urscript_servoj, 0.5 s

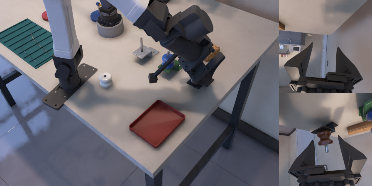R joints 20 5 122 12 68 -22, 418 -118 59, 44 56 -70, -78 63 2, 75. L joints -3 -56 151 30 84 -11, 285 304 112, 81 -6 -58, 14 99 10, 75. Camera 614 -704 636, -40 55 -73, 84 53 -5
servoj([0.3501, 0.0902, 2.1370, 0.2059, 1.1847, -0.3888]) # right
rq_move(0) # right
servoj([-0.0537, -0.9695, 2.6378, 0.5285, 1.4721, -0.1953]) # left
rq_move(0) # left

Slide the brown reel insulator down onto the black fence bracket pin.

servoj([0.3048, -0.0642, 2.0677, 0.4346, 1.1531, -0.4208]) # right
